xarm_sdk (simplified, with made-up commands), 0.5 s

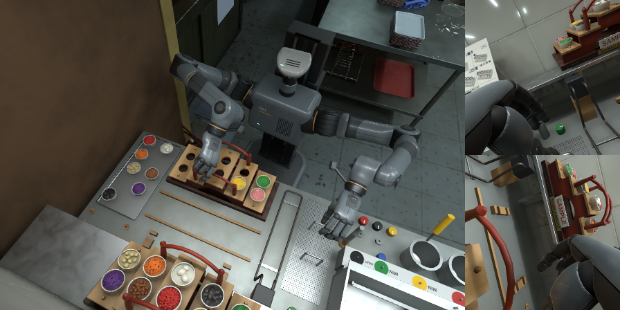R 585 -101 1008, 37 -41 -84, 84 52 12, 39, tips 17 8 124, 27 83 125, 6 44 75, -13 40 67. L 551 346 980, 44 -19 -88, -89 -21 -41, 36, tips 17 -20 124, 26 -73 125, 6 -73 125, -15 -73 121. Base. Camera 980 220 1869, -49 -25 -84, -49 87 3
right.set_servo_cartesian([585.2, -100.5, 1007.5, 172.0, 32.5, 117.5])
right.set_gripper_position(346)
right.move_thumb(16.7, 8.2, 123.9)
right.move_index(26.9, 83.5, 125.0)
right.move_middle(5.6, 44.0, 74.7)
right.move_ring(-13.1, 40.1, 66.6)
left.set_servo_cartesian([551.3, 345.7, 980.5, -155.1, -15.1, -83.8])
left.set_gripper_position(322)
left.move_thumb(16.7, -20.0, 124.1)
left.move_index(25.9, -73.0, 124.9)
left.move_middle(5.6, -72.8, 124.8)
left.move_ring(-14.9, -73.0, 121.3)
base.move(0.0, 0.0, 0.0)

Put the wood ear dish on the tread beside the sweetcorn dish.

right.set_servo_cartesian([645.9, -208.1, 971.0, 173.1, 25.1, 107.7])
right.set_gripper_position(342)
right.move_thumb(16.9, 8.3, 124.0)
right.move_index(26.6, 83.4, 125.0)
right.move_middle(5.6, 43.8, 74.0)
right.move_ring(-13.2, 40.4, 66.4)
left.set_servo_cartesian([551.3, 345.6, 979.9, -155.1, -15.1, -83.7])
left.set_gripper_position(321)
left.move_thumb(16.8, -20.1, 124.1)
left.move_index(25.6, -73.5, 124.9)
left.move_middle(5.6, -72.9, 124.8)
left.move_ring(-15.1, -72.8, 121.4)
